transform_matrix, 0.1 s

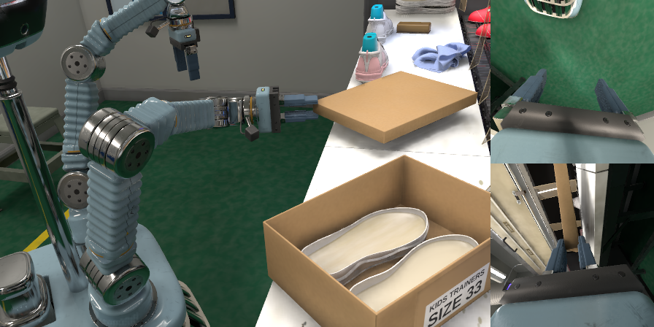R 562 -226 828, 85 -52 0, 0 0 -100, 25. L 424 203 838, 0 0 -100, 0 100 0, 94. Camera 34 -1043 1242, 34 80 -49, 89 -44 -10
right matrix: -0.521 -0.004 0.853 0.562 -0.853 0.002 -0.521 -0.226 0.000 -1.000 -0.004 0.828; gripper: 0.025
left matrix: -1.000 0.000 -0.002 0.424 0.000 1.000 0.000 0.203 0.002 0.000 -1.000 0.838; gripper: 0.094

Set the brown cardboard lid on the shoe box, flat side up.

right matrix: -0.521 0.001 0.853 0.559 -0.853 0.001 -0.521 -0.223 -0.002 -1.000 0.001 0.842; gripper: 0.020
left matrix: -1.000 0.000 -0.001 0.424 0.000 1.000 0.000 0.203 0.001 0.000 -1.000 0.838
